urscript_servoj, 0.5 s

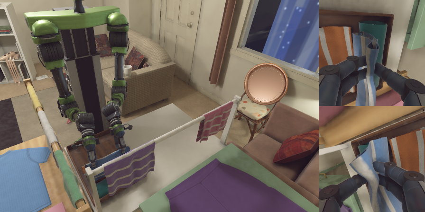R joints -1 10 108 -19 -51 -163, 669 -261 145, 47 -14 -87, -84 21 -49, 0, tips 0 -7 142, 12 8 145, -12 9 145. L joints -35 23 90 -34 -52 -142, 671 -99 146, 47 -11 -87, 88 -4 48, 0, tips 0 8 143, 12 -9 145, -12 -8 145. Torso joints 551. Base. Camera 1355 -412 1004, -63 51 -59, 60 80 5
servoj([-0.0169, 0.1731, 1.8934, -0.3371, -0.8895, -2.8481]) # right
rq_move(255) # right
set_thumb([0.000, -0.007, 0.142]) # right
set_index([0.012, 0.008, 0.145]) # right
set_middle([-0.012, 0.009, 0.145]) # right
servoj([-0.6073, 0.4024, 1.5715, -0.5901, -0.9028, -2.4803]) # left
rq_move(255) # left
set_thumb([0.000, 0.008, 0.143]) # left
set_index([0.012, -0.009, 0.145]) # left
set_middle([-0.012, -0.008, 0.145]) # left
set_torso([0.551])
set_base([0.000, 0.000, 0.0000])

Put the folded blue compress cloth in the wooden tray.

servoj([-0.0168, 0.0714, 1.8988, -0.3824, -0.7588, -2.7835]) # right
set_thumb([0.000, 0.006, 0.135]) # right
set_index([0.012, -0.003, 0.139]) # right
set_middle([-0.012, -0.003, 0.140]) # right
servoj([-0.6368, 0.3132, 1.5803, -0.6975, -0.8184, -2.3648]) # left
set_thumb([0.000, -0.007, 0.135]) # left
set_index([0.012, 0.002, 0.140]) # left
set_middle([-0.012, 0.003, 0.140]) # left
set_base([0.000, 0.000, -0.0002])
